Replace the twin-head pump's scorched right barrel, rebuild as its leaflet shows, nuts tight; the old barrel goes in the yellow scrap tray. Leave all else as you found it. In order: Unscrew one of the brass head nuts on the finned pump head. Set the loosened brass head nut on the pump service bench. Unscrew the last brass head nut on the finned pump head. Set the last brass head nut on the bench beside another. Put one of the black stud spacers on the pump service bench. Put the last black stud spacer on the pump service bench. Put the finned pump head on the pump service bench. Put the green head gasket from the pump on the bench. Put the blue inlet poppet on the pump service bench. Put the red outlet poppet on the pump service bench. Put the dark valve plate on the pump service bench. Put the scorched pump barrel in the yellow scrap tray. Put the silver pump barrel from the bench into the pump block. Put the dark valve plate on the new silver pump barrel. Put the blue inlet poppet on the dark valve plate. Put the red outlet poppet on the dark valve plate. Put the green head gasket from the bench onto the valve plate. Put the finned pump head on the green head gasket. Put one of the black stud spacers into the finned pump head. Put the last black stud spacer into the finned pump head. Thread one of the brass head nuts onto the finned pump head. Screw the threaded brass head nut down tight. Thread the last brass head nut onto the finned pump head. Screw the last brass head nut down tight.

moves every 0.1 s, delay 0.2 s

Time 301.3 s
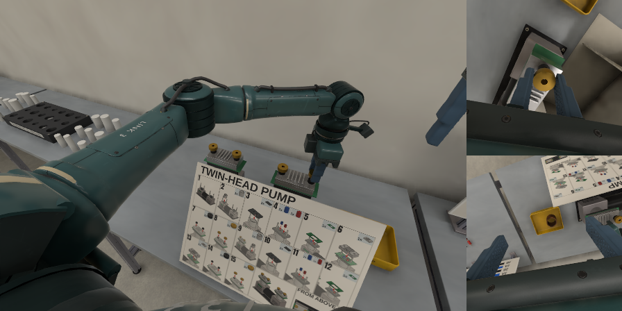C541 R578537289500600499412501548110e616495225 L560600344500600500484500401029e487544330 E529540

hold
L500502500500523500500
L500502500500546500500e500500500
L500502500500557501500
L500502500500557501500
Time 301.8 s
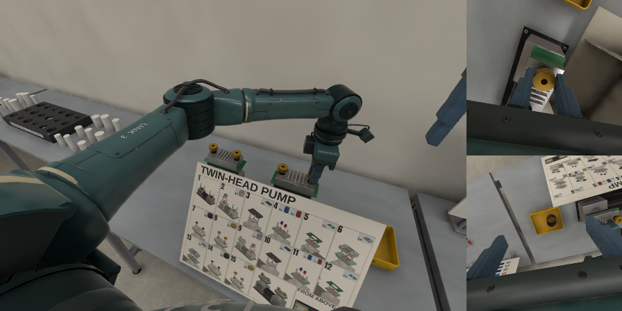C541 R578538289500600499412501548110e616495225 L560601344501600500464501407029e487545330 E529540

L500502500499556501500e501499500
Re499503500 L500502499499557501500
L500502499500557501500
L500502499500557500500
L500502499499557501500
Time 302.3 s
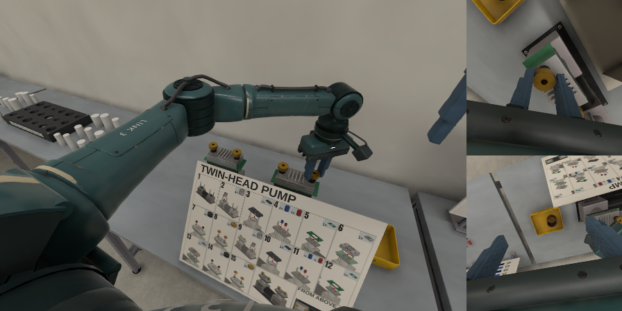C541 R578537289500600499412501548110e616495225 L560600344500600500402500482029e487543330 E529540

L500502500500557501500
L500502500500556500500
L500502500500556501500e501500499
Re500500500 L500502500500557501500
L500502500500557500500e500499500
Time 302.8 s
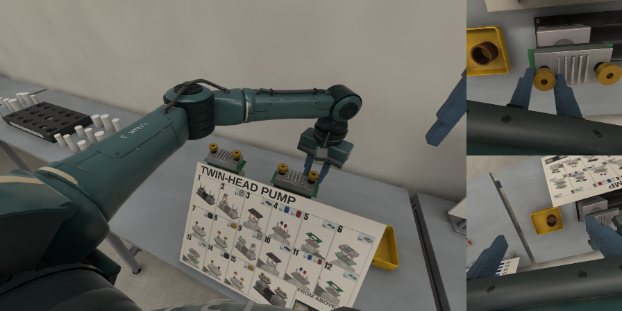C541 R578538289500600499412501548110e616495225 L560601344501600500433500575029e487545330 E529540

Re499503500 L500502500500557501500
L500502500500557501500e502496500
Re499503500 L500502500500557500500
L500502500500556500500
L500502500500556500500
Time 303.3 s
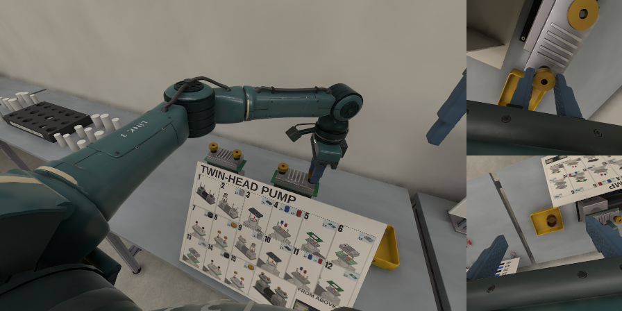C541 R578536289500600499412501548110e616494226 L560599344500600500530500596029e487543330 E529540

L500502500500557501500
L500502500500557501500
L500502500500556500500
L500502500500557500500e499501500
L500502500500557501500
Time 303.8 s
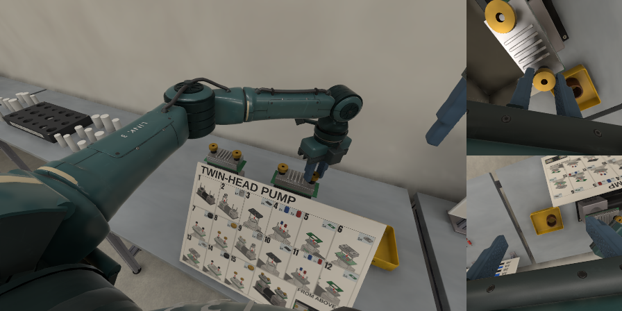C541 R578537289500600499412501548110e616495226 L560601344500600500597500525029e487544330 E529540

L500502500500557501500
L500502500500556501500e501499500
L500502500500557501500
L500502500500554501500
L500502500500534501500
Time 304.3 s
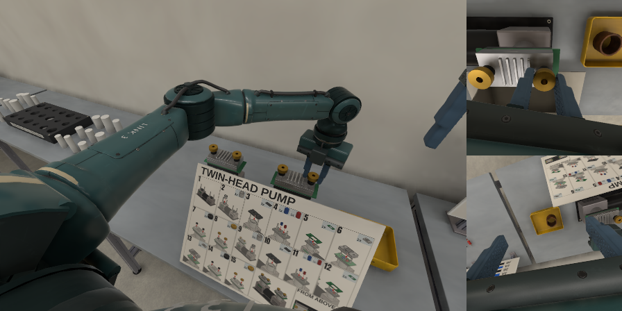C541 R578538289500600499412501548110e617494226 L560601344501600500572500431029e487544330 E529540

L500502500500513501500
hold
hold
L500502500500477500510e500499500
L500502500500454500508
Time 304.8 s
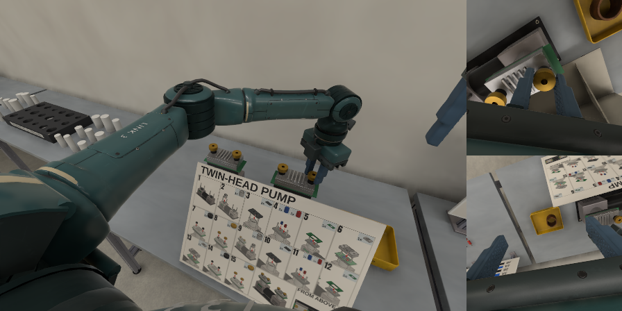C541 R578537289500600499412501548110e616495226 L560601344500600500538500408029e487544330 E529540

L500502500500443500500
L500500500500443500500e501499500
L500499500500443500500
L500499500500443500500
L500499500500443501500e501498499
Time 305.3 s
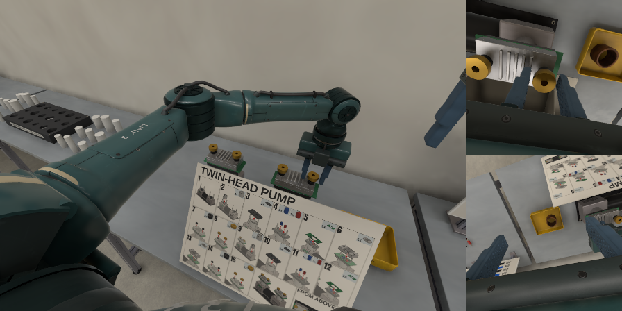C541 R578538289500600499412501548110e616495225 L560602344500600500594500465037e487545330 E529540

L500500500500444501500
L501500500500444500500
L500501500500443500500e499501500
L500500500501443500500
L500499500501444500500
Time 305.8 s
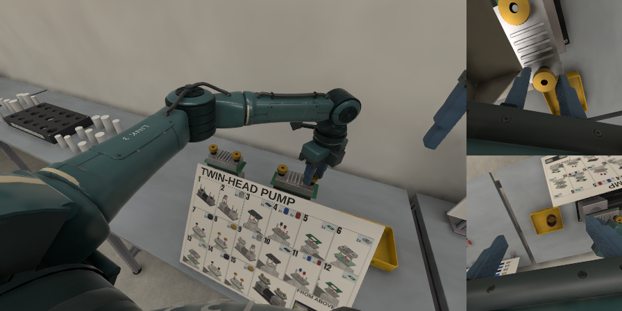C541 R578539289500600499412501548110e617495225 L560603344500600500579500562037e487546330 E529540

L500499500500443500500e499499500
L499500500500443500500
L500500500500444500500
L500500500500444500500e500499500
L500500500500443500500
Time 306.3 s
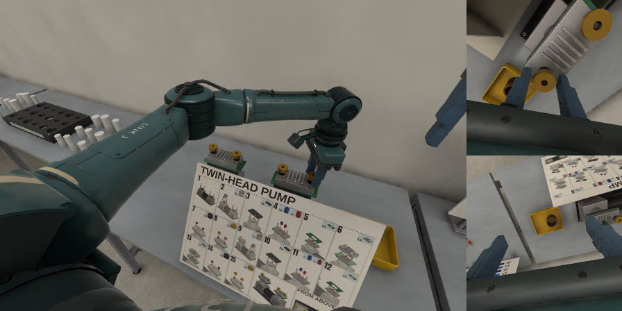C541 R578538289500600499412501548110e616495225 L560602344500600500488500599037e487545330 E529540

L500499500500443500500
L500500500500443500500e499500500
L500500500501443500500
L500500500501444500500
L500500500500443500500e499499500
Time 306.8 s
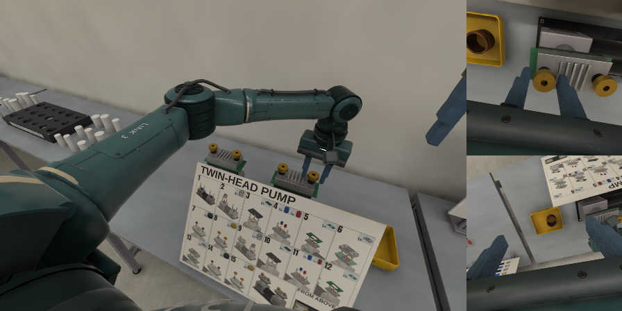C541 R578537289500600499412501548110e616495225 L560601344500600500409500542037e487545330 E529540

L500500500500444499500
L501499500500444500500
L500500500500443500500
L500500500500443500500e499500500
L500500500501443500500
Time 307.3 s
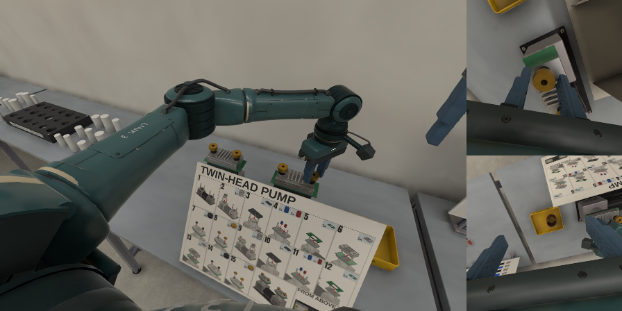C541 R578537289500600499412501548110e616495225 L560601344500600500417500445037e487544330 E529540

L500500500501447500500e499498500
L500501499500466500500
L500500500500486500500
hold
hold
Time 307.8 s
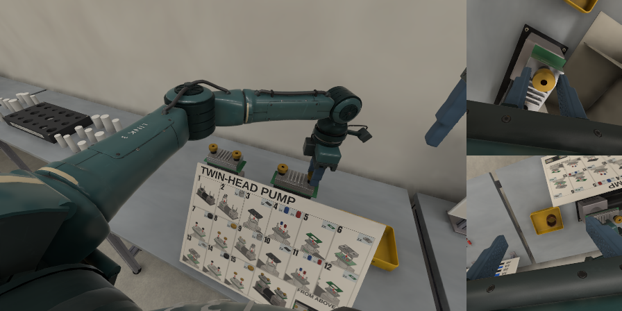C541 R578538289500600499412501548110e616495225 L560602344500600500483500401037e487545330 E529540

L500500500500523500463
L500500500500546500500
L500500500500556500500e499499500
L500500500499556500500
L500500500499557500500
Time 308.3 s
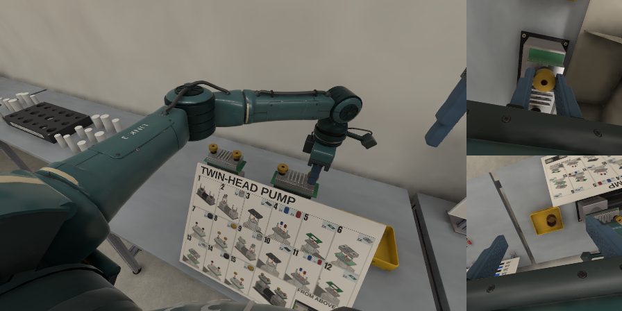C541 R578538289500600499412501548110e616495225 L560601344500600500445500416029e487545330 E529540

L500500500500557500500e500499501
L500500500500557500500
L500500500500557500500
L500500500500557501500e500499499
L500500500500557501500
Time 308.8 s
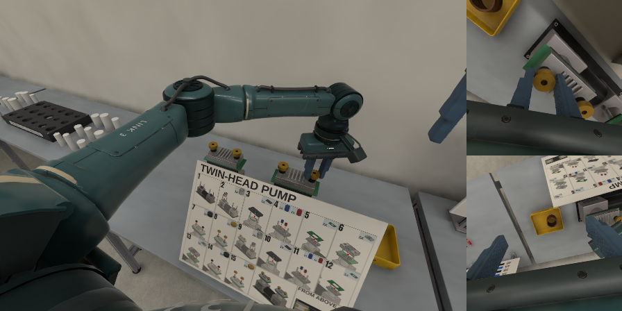C541 R578536289500600499412501548110e616494225 L560600344500600500400500502028e487543330 E529540

L500501500500557500500
L500501500500557501500e502497500
L500501500500557501500
L500501500500557500500
L500501500500557501500
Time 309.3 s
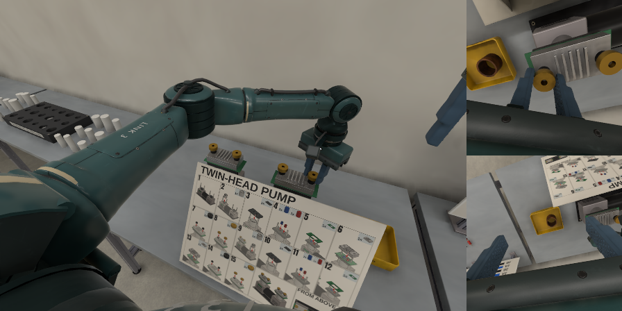C541 R578537289500600499412501548110e616494225 L560600344500600500450500587028e487543330 E529540

L500501500500557501500e501500499
L500501500500556500500
L500501500500556500500
L500501500500556501500e502497500
Re499501500 L500501499500557500500
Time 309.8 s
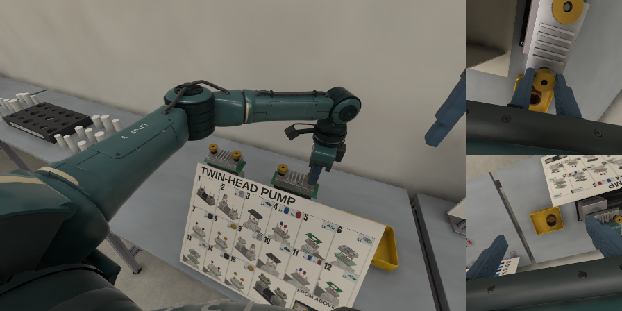C541 R578538289501600499412501548110e616495226 L560602344500600500548500588028e487545330 E529540

L500501499500557500500
L500501499500557501500
L500501499499557501500
L500501499499557501500
L500501499500557501500
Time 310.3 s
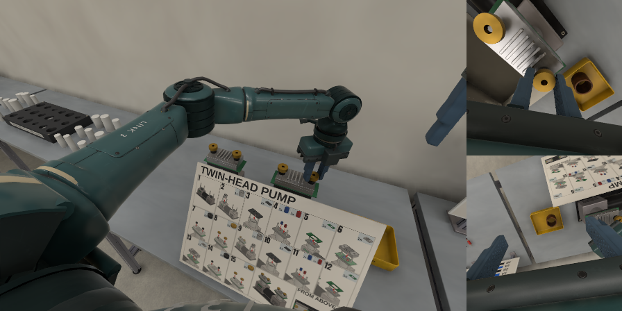C541 R578537289500600499412501548110e616495225 L560601344500600500600500506028e487543330 E529540

L500501499500557501500e502498500
Re500500500 L500501499500557501500
L500501499500554501500
L500501499500535501500
L500501500500513500500
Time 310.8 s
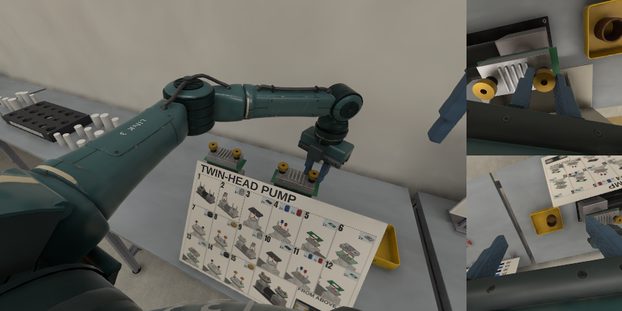C541 R578537289500600499412501548110e616495225 L560601344500600500557500418028e487543330 E529540

hold
hold
L500501500500477500510
L500501500500454500509
L500500500500443500500
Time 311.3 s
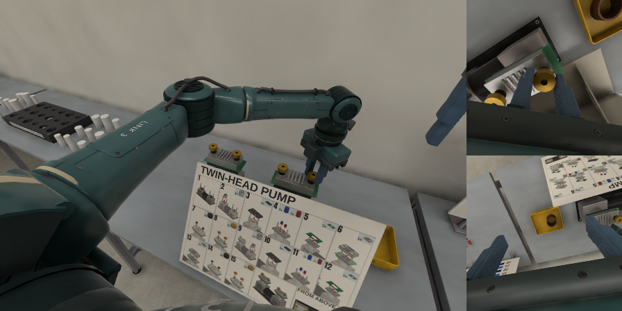C541 R578537289500600499412501548110e616495225 L560601344500600500540500409028e487543330 E529540

L500499500500443500500
L500499500500443500500e501499500
L500500500500443500500
L500500500500444500500
L499500500500444500500e501498501
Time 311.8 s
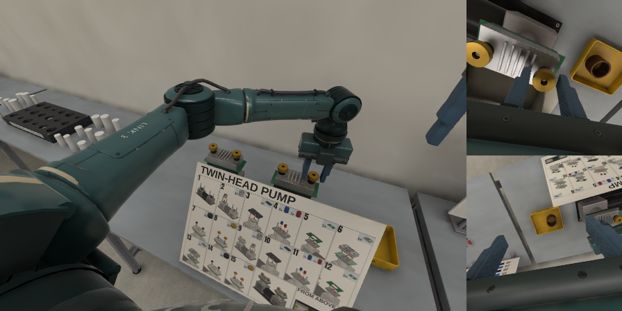C541 R578537289500600499412501548110e616495225 L560601344500600500599500486037e487544330 E529540

Re500500500 L500499500500443500500
L500499500500443501500
L500500500500443500500
L500502500500443500500
L500500501500443500500
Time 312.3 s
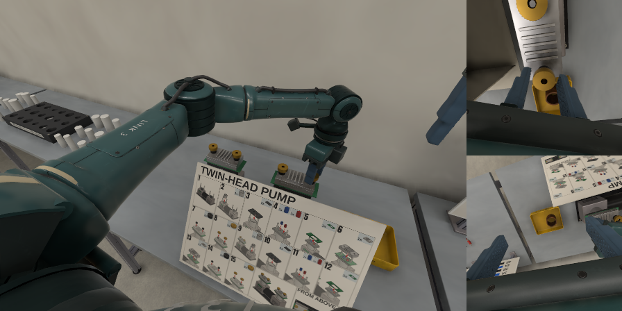C541 R578537289500600499412501548110e616495225 L560601344500600500564500577037e487543330 E529540

L500500500500444500500
L500500499500443500500
L500500500500443500500
L500500500500444500500e501499500
L500500500500444500500
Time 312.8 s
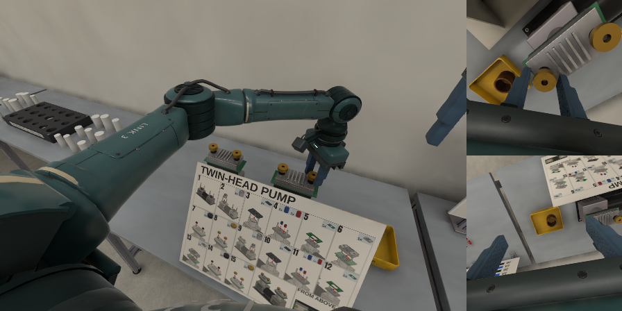C541 R578537289500600499412501548110e616495225 L560601344500600500459500591037e487545330 E529540

L500500500500443500500
L500500500500443500500e499500500
L500500500500443500500
L500500500500444500500e499499500
L500500500500443500500
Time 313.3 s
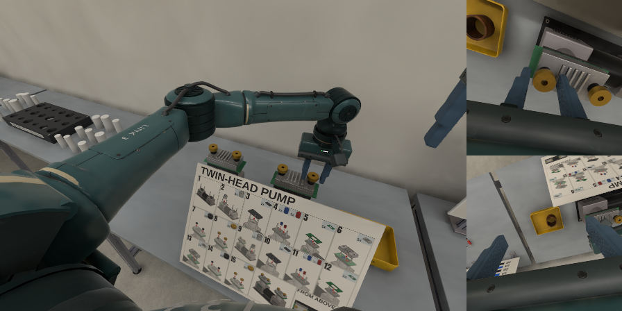C541 R578538289500600499412501548110e616495225 L560602344500600500403500523037e487546330 E529540

L500500500501443500500e500498501
L500501500500443500500
L500500500500444500500
L500498500500444500500
L500500499500447500500e501497500
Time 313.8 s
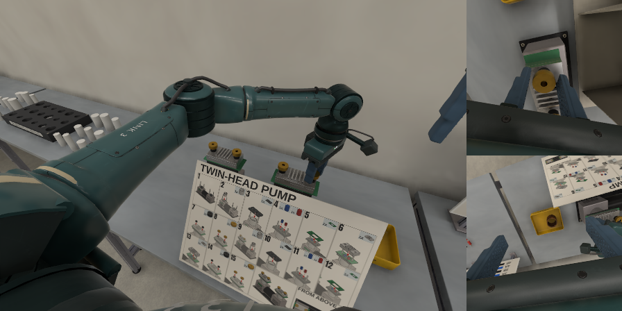C541 R578536289500600499412501548110e616494225 L560600344500600500430500428037e487543330 E529540

L500500500500466500500
L500500501500487500500
hold
hold
hold
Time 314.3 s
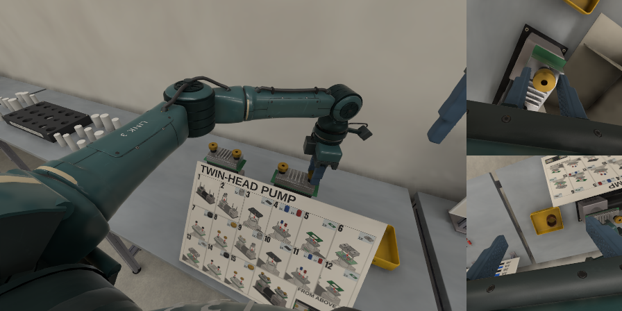C541 R578537289500600499412501548110e616494225 L560601344500600500484500401037e487543330 E529540

hold
L500500500500523500463
L500500500500546500500
L500501500500556500500
L500501500500556500500e500498500
L500501500500557500500
L500501500500557500500
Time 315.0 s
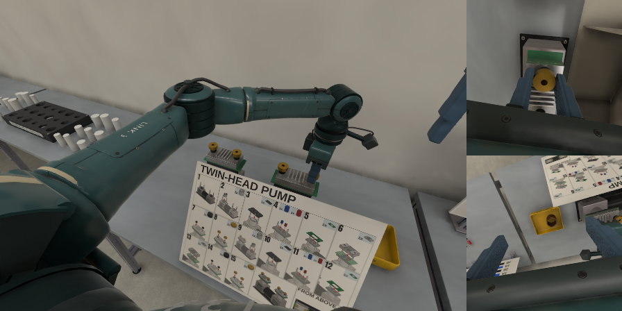C541 R578537289500600499412501548110e616494225 L560600344500600500437500422029e487544330 E529540

L500501500500557500500
L500501500500557500500e499500500
L500501500500557500500
L500501500500557500500
L500501500499557501500e500499499
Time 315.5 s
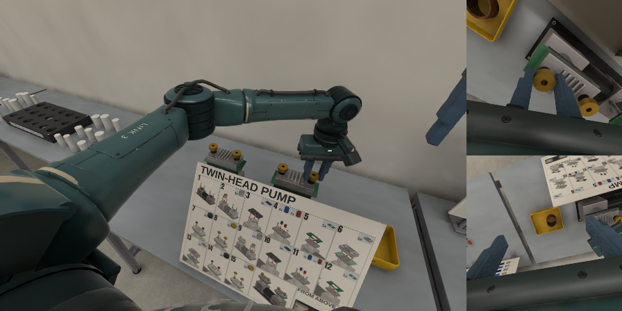C541 R578538289500600499412501548110e616495225 L560602344500600500401500513029e487545330 E529540

L500501500500557501500
L500501500500556500500
L500501500500556500500
L500501500500557500500e501498501
Re499503500 L500501500500557500500
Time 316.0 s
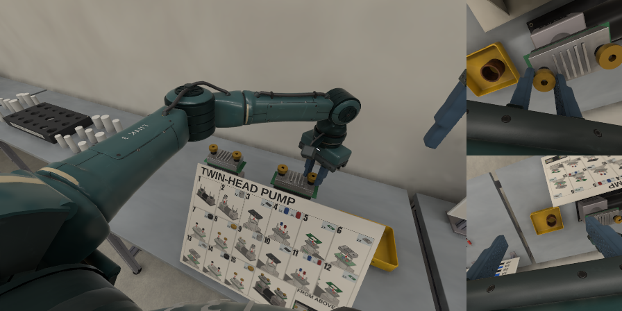C541 R578538289500600499412501548110e617495225 L560602344500600500459500591029e487546330 E529540

L500501500500557501500
L500501500500556501500
L500501500500557500500
L500501500500557500500
L500501499500556500500
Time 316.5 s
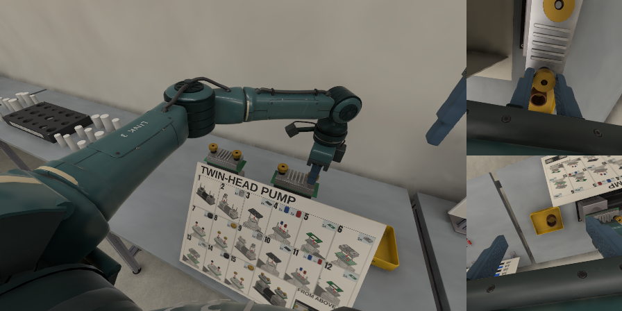C541 R578537289500600499412501548110e616495225 L560601344500600500557500582029e487544330 E529540

L500501499499557501500e500499499
L500501499500557501500
L500501499500557501500
L500501499499557501500
L500501499499557501500e502497500
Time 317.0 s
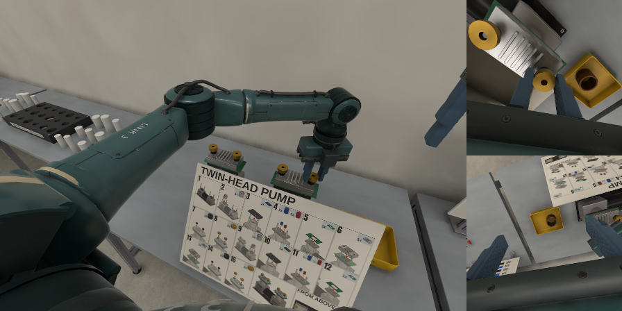C541 R578538289500600499412501548110e616495225 L560602344500600501600500495029e487545330 E529540

Re499502500 L500501499500557501500
L500501500500552501500
L500501500500534500500
hold
hold
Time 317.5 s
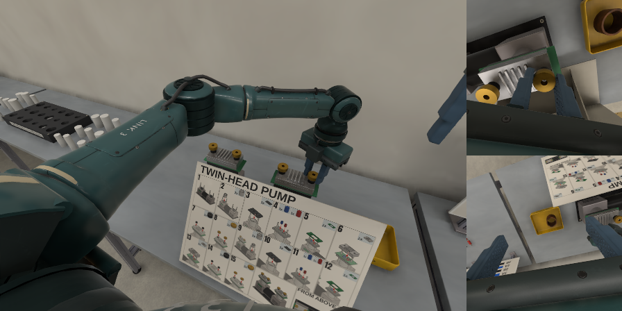C541 R578537289500600499412501548110e616495225 L560602344500600500549500413029e487543330 E529540

L500501500500500500500
hold
hold
L500501500500477500510
L500501500500454500508
L500501500500443500500
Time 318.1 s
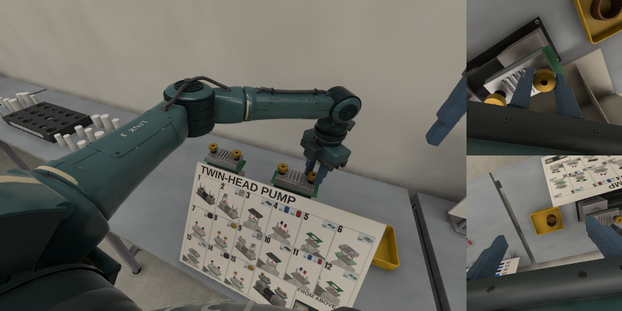C541 R578537289500600499412501548110e616495225 L560602344500600500540500408029e487543330 E529540

L500499500500442500500
L500499500500443500500
L500500500500443500500e501499500
L500500500500443500500
L500499500500444501500
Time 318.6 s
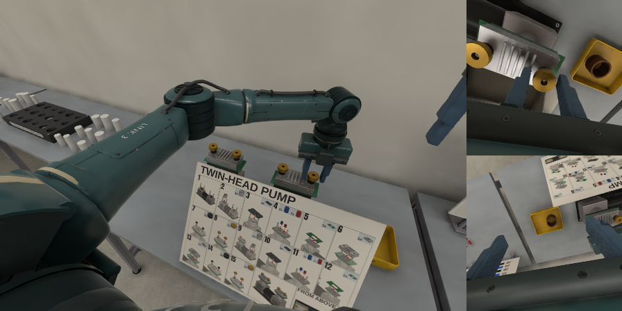C541 R578537289500600499412501548110e616495225 L560602344500600500599500485037e487545330 E529540

L500500500500443501500e500499499
L500500500501444500500
L500500500501443500500
L500500500500443500500e501500500
L500500500500443500500
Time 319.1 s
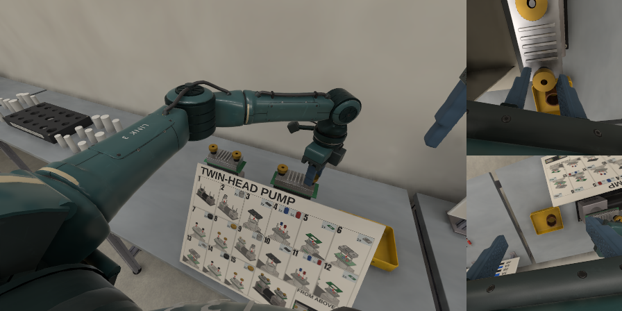C541 R578538289500600499412501548110e616495225 L560603344500600500565500576037e487545330 E529540

L500500500500444500500
L500500500500443500500e500498500
L500500500500443500500
L500499500501443500500
L500500500500443500500
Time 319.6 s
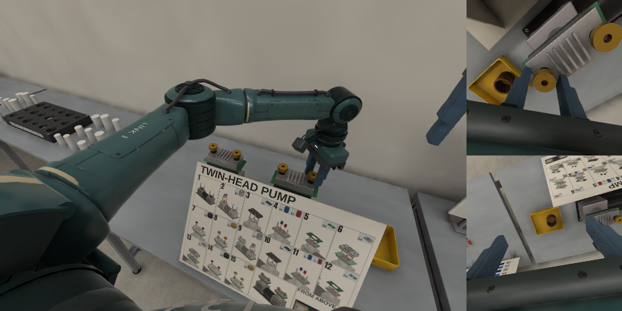C541 R578537289500600499412501548110e616494225 L560602344500600500468500595037e487544330 E529540

L500501500500443500500e500499500
L500500500500443500500
L500499500501443500500
L500500500500443500500
L500501500500444500500
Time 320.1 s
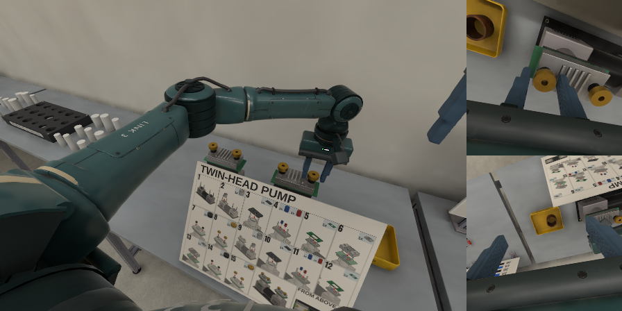C541 R578537289500600499412501548110e616494225 L560601344500600500402500522037e487543330 E529540

L500500500501443500500e500499500
L500500500501444500500
L500500500500444499500
L500501500500444499500e500498501
L500500500500446500500
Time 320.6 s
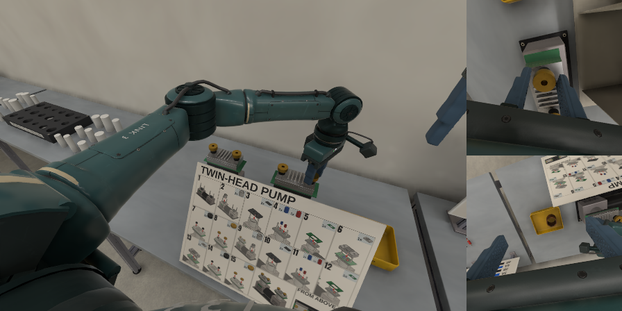C541 R578537289500600499412501548110e616495225 L560602344500600500430500429037e487545330 E529540

L500499500500465500500
hold
hold
hold
L500500500500523500463
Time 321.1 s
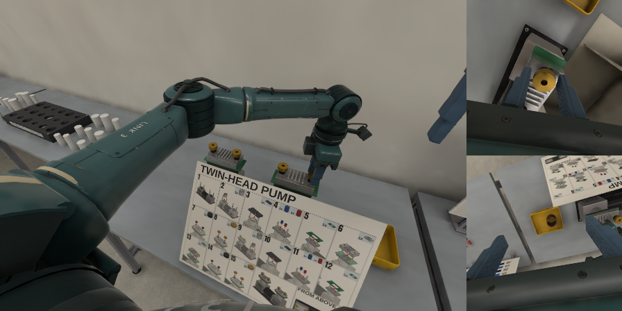C541 R578537289500600499412501548110e616494225 L560601344500600500484500401037e487544330 E529540

L500500500500545500500
L500500500500556500500
L500501500500556500500e502497500
L500501500500557500500
L500501500500557500500
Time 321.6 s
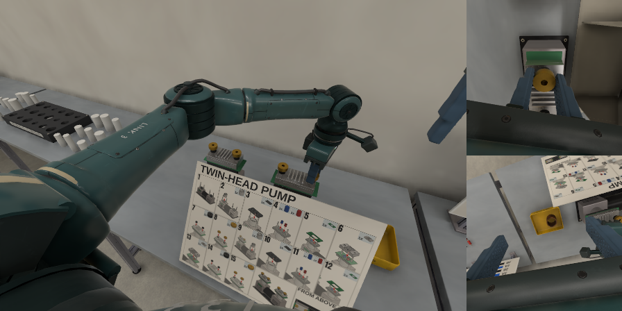C541 R578537289500600499412501548110e616494225 L560601344500600500430500429029e487545330 E529540

L500501500500557500500
L500501500500557500500
L500501500500557500500e500499500
L500501500500557500500
L500501500500557500500
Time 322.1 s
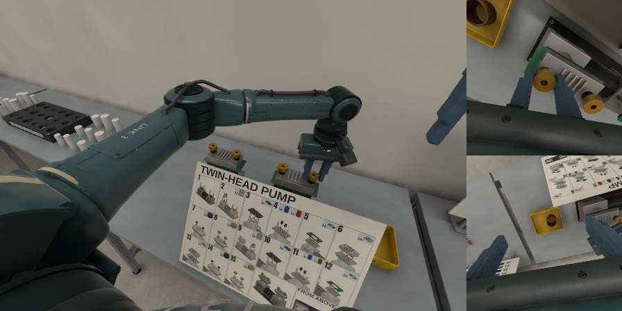C541 R578537289500600499412501548110e616495225 L560601344500600500403500523029e487545330 E529540

L500501500500557500500e500499500
L500501500500556500500
L500501500500556501500
L500501500500556501500
L500501500500557500500e501498501
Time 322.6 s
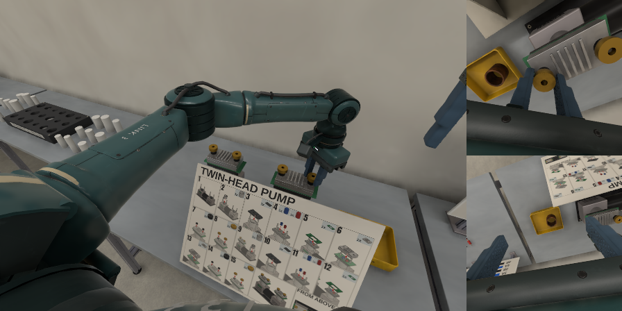C541 R578538289500600499412501548110e616495225 L560603344500600500469500595029e487545330 E529540

Re499503500 L500501500500557500500
L500501500500556500500
L500501500500557500500
L500501500500556501500
L500501500500557501500
